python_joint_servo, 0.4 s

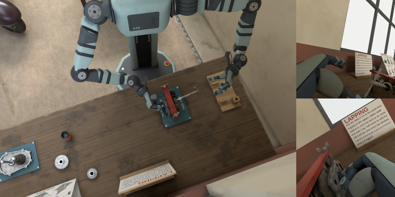R joints 59 30 64 108 -51 33 -46, 476 55 81, 28 94 -18, 96 -29 -1, 0, tips 17 37 67, 14 42 105, 5 37 62, -8 34 55. L joints 112 85 13 101 -50 -33 -39, 430 309 147, 20 -93 -30, -91 -6 -40, 81, tips 13 11 103, 20 -89 104, 6 -89 105, -8 -34 55. Torso joints 770. Base. Camera 834 -45 1335, -31 2 -95, 13 99 -2
right.servo_j([1.024, 0.530, 1.118, 1.883, -0.886, 0.583, -0.799])
right.gripper.move(0.000)
right.move_thumb(0.017, 0.037, 0.067)
right.move_index(0.014, 0.042, 0.105)
right.move_middle(0.005, 0.037, 0.062)
right.move_ring(-0.008, 0.034, 0.055)
left.servo_j([1.960, 1.475, 0.221, 1.771, -0.880, -0.579, -0.677])
left.gripper.move(0.081)
left.move_thumb(0.013, 0.011, 0.103)
left.move_index(0.020, -0.089, 0.104)
left.move_middle(0.006, -0.089, 0.105)
left.move_ring(-0.008, -0.034, 0.055)
torso.move(0.770)
base.move(0.000, 0.000, 0.000)

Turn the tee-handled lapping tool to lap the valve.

right.servo_j([1.018, 0.624, 1.072, 1.955, -0.935, 0.530, -0.836])
right.move_thumb(0.018, 0.037, 0.068)
right.move_index(0.015, 0.037, 0.104)
left.servo_j([1.962, 1.476, 0.220, 1.773, -0.879, -0.579, -0.679])
left.move_index(0.020, -0.089, 0.105)
left.move_middle(0.005, -0.090, 0.105)
